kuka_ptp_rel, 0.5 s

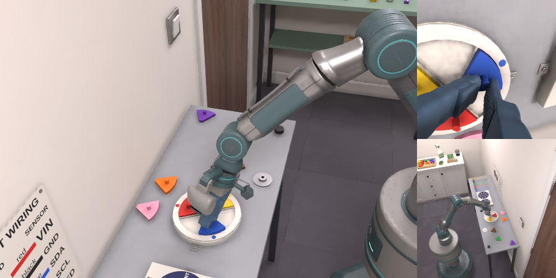R joints -10 31 104 24 29 15, 629 158 41, 28 25 -93, 36 87 34, 10. Torso joints 51. Camera 466 821 910, 16 -74 -65, -98 -17 -4

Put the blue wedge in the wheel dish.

PTP_REL {A1 -1.98, A2 -0.29, A3 0.96, A4 -8.17, A5 -2.89, A6 7.75}
GRIP(5.6)
